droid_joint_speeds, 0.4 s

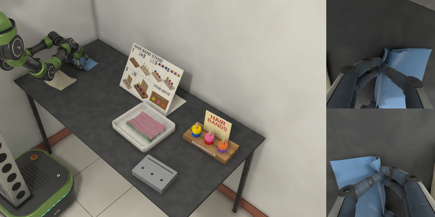R joints -27 30 59 -24 -52 -145, 668 38 810, 6 0 -100, -100 0 -6, 0, tips 0 -5 142, 12 6 145, -12 6 144. L joints -7 19 76 -9 -53 -166, 666 162 810, 5 0 -100, 100 7 5, 0, tips 0 5 143, 12 -6 145, -12 -6 145. Torso joints 635. Base. Camera -522 -1558 2214, 58 44 -69, 60 -80 0

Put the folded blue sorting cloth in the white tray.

[0.02, 0.02, 0.18, 0.09, -0.20, -0.12, 1.00, 0.000, 0.000, 0.000, 0.000, 0.000, 0.000, 0.000, 0.000, 0.000, -0.02, 0.03, 0.15, -0.02, -0.18, -0.02, 1.00, 0.000, 0.000, 0.000, 0.000, 0.000, 0.000, 0.000, 0.000, 0.000, 0.000, 0.000, 0.000, 0.000]
